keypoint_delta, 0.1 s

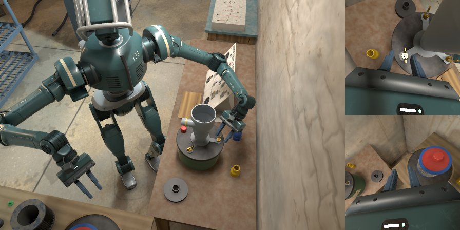R -275 818 324, 51 72 -46, -67 0 -74, 29. L 225 1014 665, -44 83 -34, -61 1 80, 44. Base. Camera 1198, -1 78 62, 100 1 0

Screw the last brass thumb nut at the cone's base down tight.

L518501500500499500501499500 B500500500
